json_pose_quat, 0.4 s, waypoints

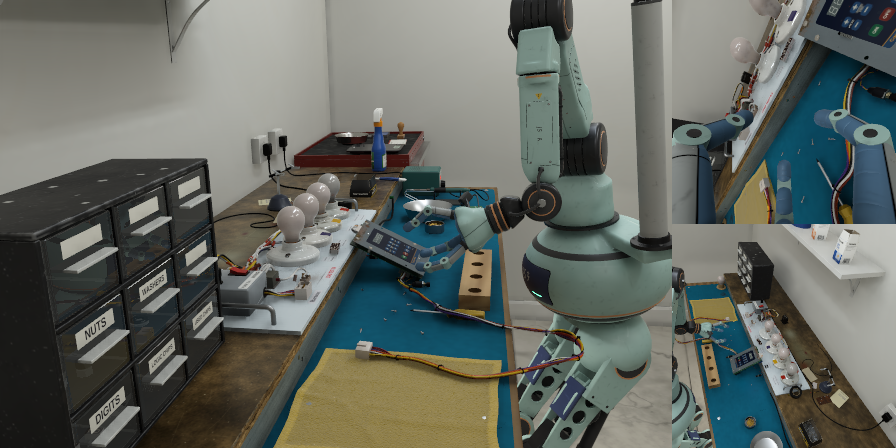R 390 176 984, 86 -31 -40, -37 14 -92, 78, tips 0 -47 146, 41 23 146, -40 24 146. Base. Camera 694 1391 1385, -11 -96 -27, -99 12 -4
{"arm": {"position": [0.390, 0.176, 0.984], "rotation": [0.318, -0.479, 0.686, -0.446], "gripper": 0.078, "thumb": [0.000, -0.047, 0.146], "index": [0.041, 0.023, 0.146], "middle": [-0.040, 0.024, 0.146]}, "base": [0.000, 0.000, 0.000]}

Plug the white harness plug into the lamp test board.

{"arm": {"position": [0.390, 0.177, 0.985], "middle": [-0.041, 0.024, 0.146]}, "base": [0.003, 0.011, 0.000]}
